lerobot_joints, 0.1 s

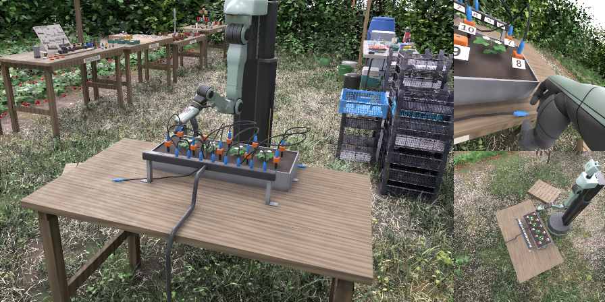R joints -9 -2 124 -13 -83 29, 554 53 800, 10 12 -99, 93 -35 5, 23, tips 22 26 129, 23 85 130, 8 52 89, -13 49 79. Torso joints 564. Base. Camera 1925 1333 1507, -74 -55 -38, -61 79 3
{"j1.pos": -8.9, "j2.pos": -1.9, "j3.pos": 123.6, "j4.pos": -12.6, "j5.pos": -82.9, "j6.pos": 29.3, "grip.pos": 20, "thumb_x.pos": 22.2, "thumb_y.pos": 26.2, "thumb_z.pos": 128.9, "index_x.pos": 22.7, "index_y.pos": 85.1, "index_z.pos": 130.4, "middle_x.pos": 8.1, "middle_y.pos": 52.4, "middle_z.pos": 89.4, "ring_x.pos": -13.3, "ring_y.pos": 48.6, "ring_z.pos": 79.3, "t1.pos": 564.5, "forward.pos": 0.0, "left.pos": 0.0, "turn_left.pos": 0.0}

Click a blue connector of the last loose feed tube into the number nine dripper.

{"j1.pos": -8.3, "j2.pos": -1.6, "j3.pos": 123.3, "j4.pos": -11.9, "j5.pos": -82.6, "j6.pos": 28.4, "grip.pos": 16, "thumb_x.pos": 22.2, "thumb_y.pos": 29.4, "thumb_z.pos": 128.9, "index_x.pos": 22.6, "index_y.pos": 80.0, "index_z.pos": 130.4, "middle_x.pos": 8.1, "middle_y.pos": 52.0, "middle_z.pos": 88.9, "ring_x.pos": -13.3, "ring_y.pos": 48.5, "ring_z.pos": 78.9, "t1.pos": 564.5, "forward.pos": 0.0, "left.pos": 0.0, "turn_left.pos": 0.0}
